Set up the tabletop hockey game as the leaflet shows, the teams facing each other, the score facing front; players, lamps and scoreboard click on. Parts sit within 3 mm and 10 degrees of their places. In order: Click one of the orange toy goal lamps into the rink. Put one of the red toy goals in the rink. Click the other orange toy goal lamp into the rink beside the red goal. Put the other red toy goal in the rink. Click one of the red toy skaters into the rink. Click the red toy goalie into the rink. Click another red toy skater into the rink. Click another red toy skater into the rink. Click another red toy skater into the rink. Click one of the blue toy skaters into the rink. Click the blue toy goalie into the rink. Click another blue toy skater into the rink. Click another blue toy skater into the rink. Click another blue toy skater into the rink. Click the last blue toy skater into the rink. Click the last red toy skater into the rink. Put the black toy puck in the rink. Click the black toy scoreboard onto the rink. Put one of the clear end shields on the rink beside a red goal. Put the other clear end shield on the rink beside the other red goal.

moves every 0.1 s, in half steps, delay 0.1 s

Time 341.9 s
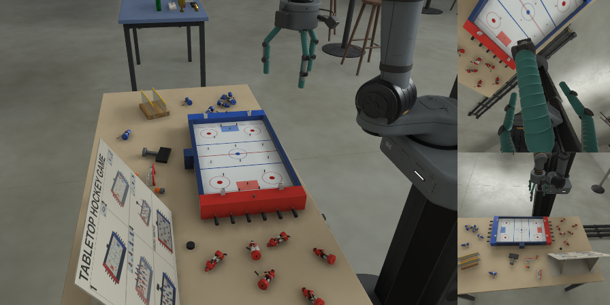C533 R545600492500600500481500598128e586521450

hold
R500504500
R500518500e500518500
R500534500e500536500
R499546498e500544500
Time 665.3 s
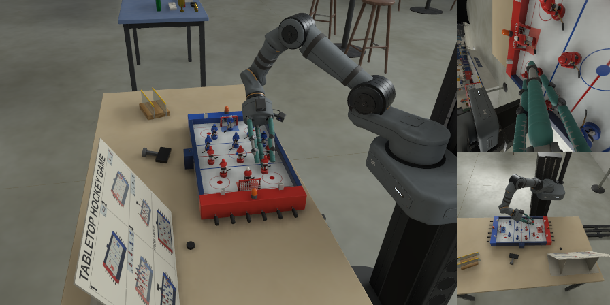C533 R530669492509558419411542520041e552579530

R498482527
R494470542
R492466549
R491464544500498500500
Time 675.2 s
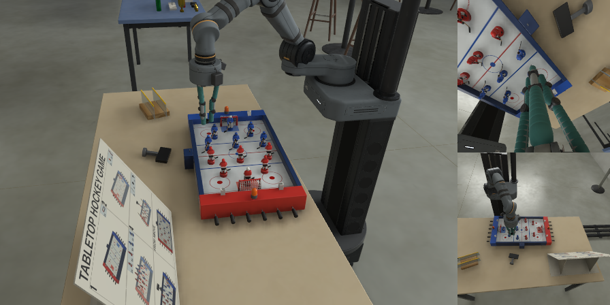C533 R485653528498600501401499485020e529557561

R587506452
R582512456
R574520459
R557530469500502500500
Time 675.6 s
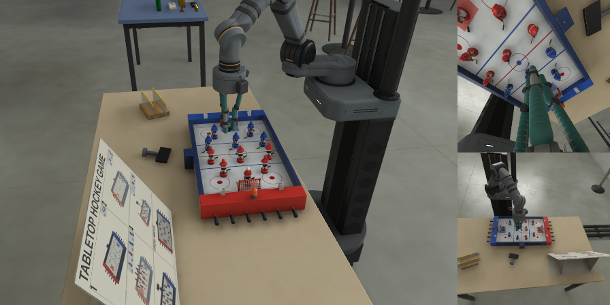C533 R503655518499600501401499485020e538553556

R537538479
R517542490
R505540496
R500530500
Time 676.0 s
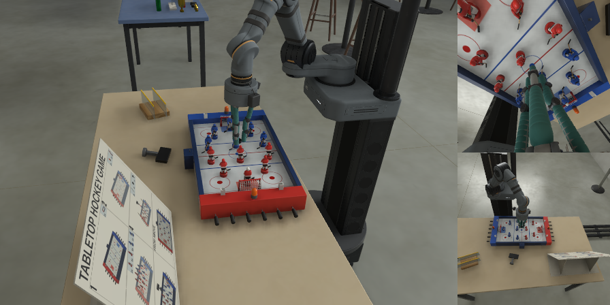C533 R510663513499600501401499485020e541554551

R498518501
R501508502
hold
hold
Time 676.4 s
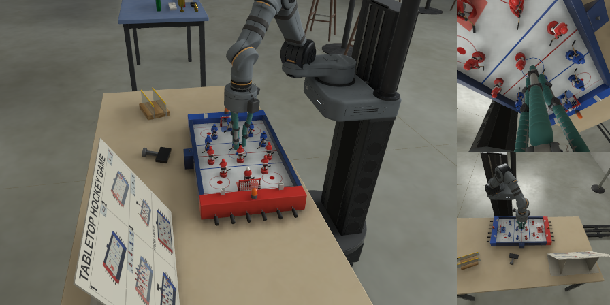C533 R510667513499600501401499485020e539556549

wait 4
R499500498
hold
hold
hold
R502502499
R500506497
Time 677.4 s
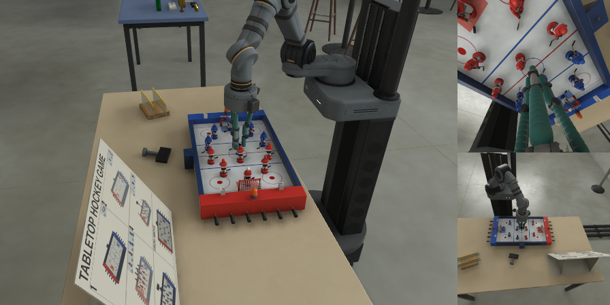C533 R510667513499600501401499485020e539556549

R499510496
R498512497
R500512500
R500510500
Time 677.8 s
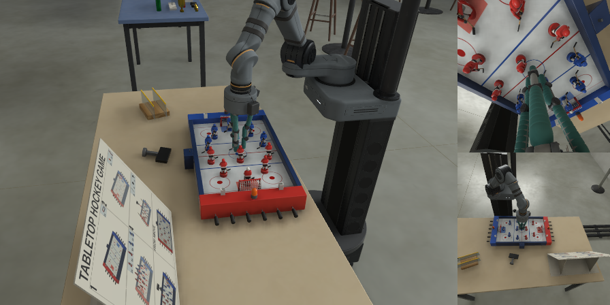C533 R510668512499600501401499485020e539557548

R500510500
R500512500
R500512500
R500510500
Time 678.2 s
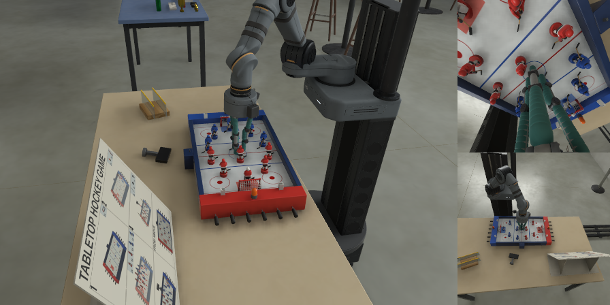C533 R510671513499600501401499485020e538558547

R500508500
R500508500
R500506500
R500504500
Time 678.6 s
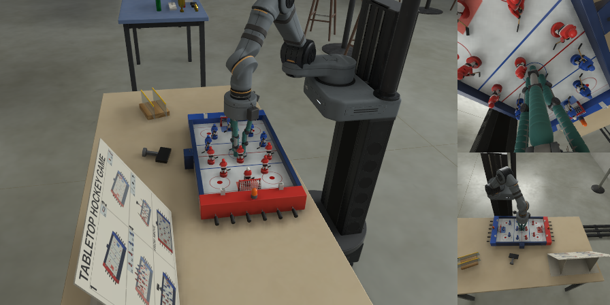C533 R510673513499600501401499486020e537559546

R500500500
hold
hold
hold
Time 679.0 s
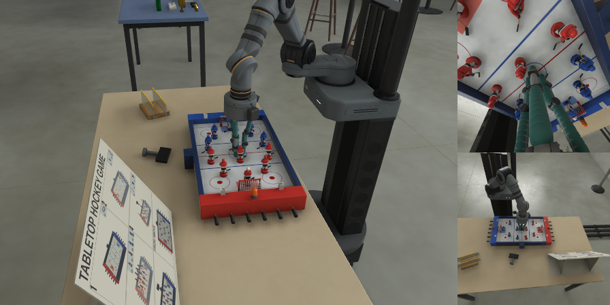C533 R510673513499600501401499485020e537559546

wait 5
R499500498500500500510
R499500498500500500506
hold
hold
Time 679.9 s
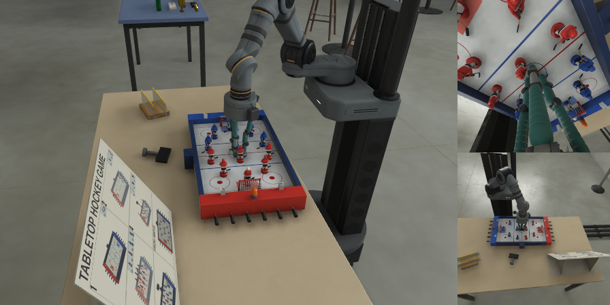C533 R510673512499600501401499485027e537559546

R500488500
R502468499
R500452500
R500444500
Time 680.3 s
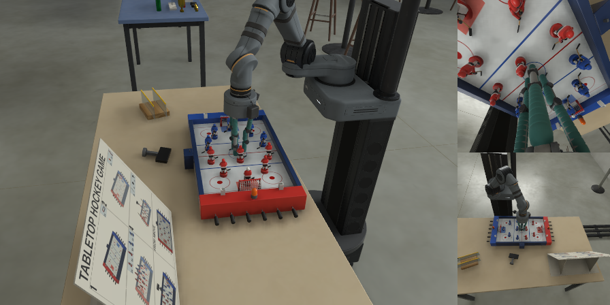C533 R510670512499600501401499485027e538558547

R494448502500504500500
R481456502498510501500
R464468502497518502540
R445480504496526505540
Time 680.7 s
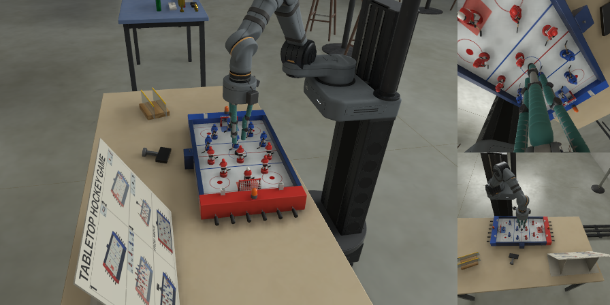C533 R508659513498600500401498489027e541553552

R434490505496532505540
R428498504496534505540
R426504505495534506540
R426506505496534508540
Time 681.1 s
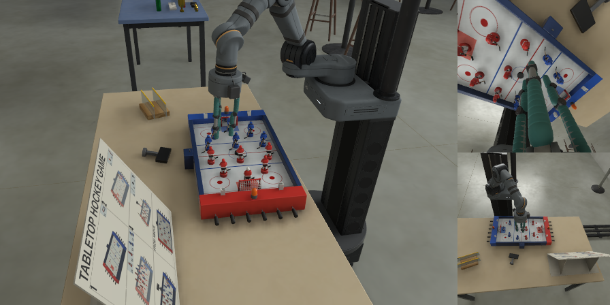C533 R495656514494600498401495511047e536555553

R426506505496534508540
R427508503496532508535
R428510504496532508500
R428512504493534508500
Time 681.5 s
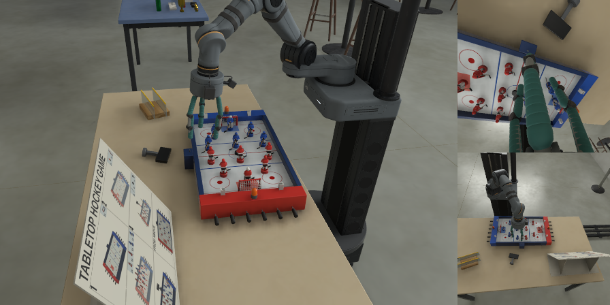C533 R479657516489599498407491536083e528560552

R426512505493534508500
R426512505494532509500
R428514504496532508500
R430516503496534508500
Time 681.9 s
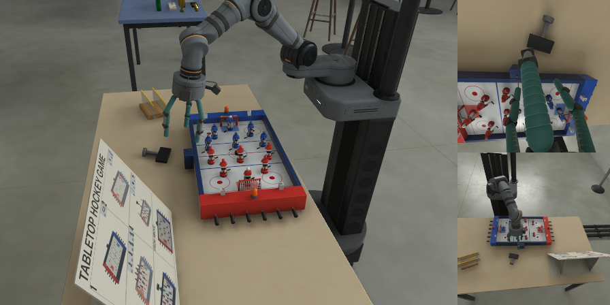C533 R463660518484599497420488559100e521566551

R428518504494534509500
R430522503494532509500
R434526505496532508500
R440530503496530508500
